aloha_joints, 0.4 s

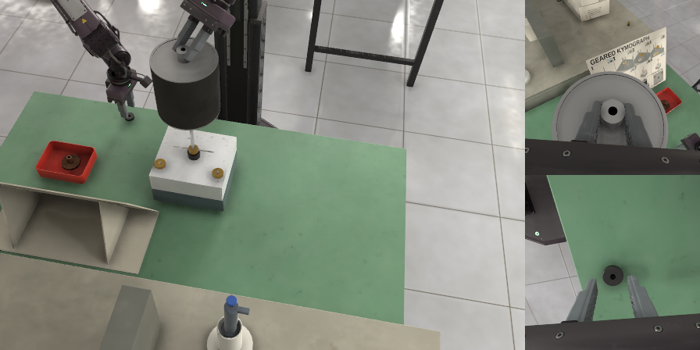R joints 76 60 -125 114 -48 -24 -128, 309 -264 806, 0 0 -100, 100 -9 0, 38. L joints 109 41 -84 124 -66 -15 -41, 498 2 1239, 61 -43 -66, -58 -81 -1, 28. Torso joints 816. Base. Camera 1376 309 2025, -59 -8 -80, -18 98 4
[1.902, 0.720, -1.465, 2.172, -1.147, -0.267, -0.718, 0.25, 1.333, 1.055, -2.180, 1.995, -0.837, -0.421, -2.237, 0.35, 0.816, 0.000, 0.000, 0.000]

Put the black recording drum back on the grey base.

[1.774, 0.740, -1.585, 2.210, -1.002, -0.447, -0.807, 0.01, 1.332, 1.056, -2.181, 1.995, -0.836, -0.422, -2.237, 0.35, 0.816, 0.000, 0.000, 0.000]
